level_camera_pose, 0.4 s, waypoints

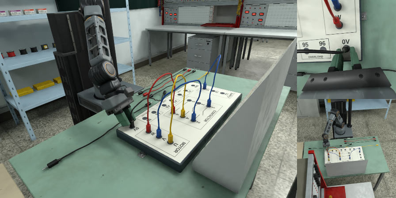R -93 374 558, 41 87 -29, -58 0 -82, 22. Base. Camera 431, -2 46 89, 100 5 0
R477593390541587471442500418022 B500500500

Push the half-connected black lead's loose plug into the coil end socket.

R472585395530592476434502424022
